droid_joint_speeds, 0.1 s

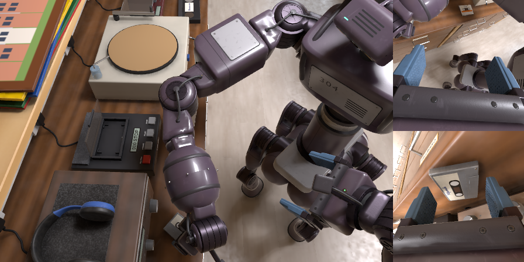R joints 97 33 -81 76 71 -96 148, 719 -61 35, 5 -37 -93, 99 13 0, 78. L joints 74 50 -10 120 -73 85 9, 554 89 379, -5 -81 -58, -94 -17 31, 94. Torso joints 153. Camera 853 118 892, -38 -41 -83, -73 68 0

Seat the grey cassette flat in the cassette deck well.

[-0.06, -0.04, -0.02, -0.07, -0.05, 0.05, -0.02, 0.17, -0.01, 0.00, 0.00, -0.01, 0.00, 0.00, -0.02, 0.00, 0.000]
